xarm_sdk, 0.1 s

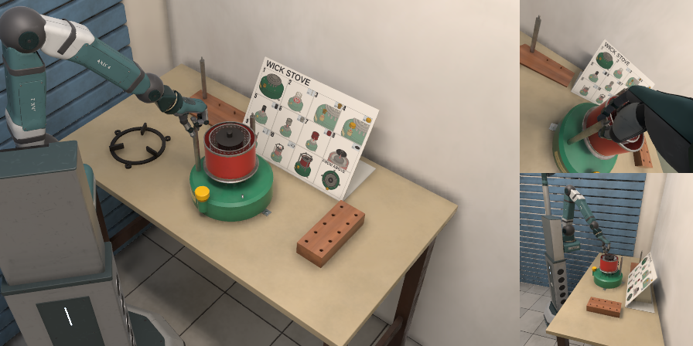R 220 -391 236, 1 -3 -100, 35 -94 4, 0, tips 8 37 124, 23 57 125, 7 44 70. Base. Camera -1178 -327 1427, 70 -13 -70, -18 -98 0
arm.set_servo_cartesian([220.5, -391.4, 235.8, 178.0, 0.2, 20.6])
arm.set_gripper_position(0)
arm.move_thumb(7.6, 36.6, 124.4)
arm.move_index(23.1, 56.5, 124.9)
arm.move_middle(6.9, 44.2, 70.4)
base.move(0.0, 0.0, 0.0)

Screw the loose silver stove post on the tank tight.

arm.set_servo_cartesian([220.6, -391.5, 235.7, 178.0, 0.2, 20.6])
arm.move_thumb(18.0, 47.0, 120.5)
arm.move_index(19.4, 47.2, 120.9)
arm.move_middle(6.9, 44.2, 69.6)
